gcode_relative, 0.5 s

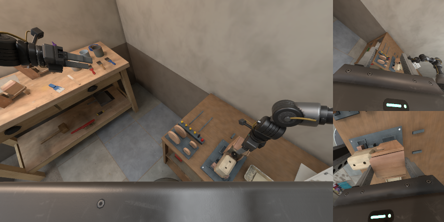R 344 -409 981, -1 0 -100, 71 -70 -1, 83. L 558 318 1332, 44 -75 -50, -43 -66 61, 70. Base. Head 0 55. Camera 123 1 1622, 57 0 -82, 0 -100 0

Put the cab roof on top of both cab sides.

T1 G91 G1 X0.1 Y0.0 Z2.2 A0.0 B0.0 C0.0 S71.8
